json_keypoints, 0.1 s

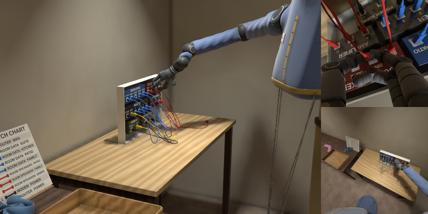R 760 -661 1089, 66 -31 -68, 67 65 36, 0, tips 0 -30 173, 15 -4 167, -15 -25 119. Base. Camera 826 1847 1573, -4 -97 -23, -100 4 0
{"arm": {"points": [680.0, -624.1, 1170.8, 752.9, -668.0, 1085.5, 766.4, -655.0, 1092.7], "thumb": [0.0, -30.0, 172.7], "index": [15.2, -3.7, 167.5], "middle": [-15.2, -25.4, 118.8]}, "base": [0.0, 0.0, 0.000]}

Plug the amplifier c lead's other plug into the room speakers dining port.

{"arm": {"points": [688.4, -629.7, 1171.1, 762.1, -673.4, 1086.5, 775.4, -660.4, 1093.8], "thumb": [0.0, -11.0, 166.7], "index": [15.2, -21.6, 156.1], "middle": [-15.2, -25.4, 118.6]}, "base": [0.1, -0.1, 0.000]}
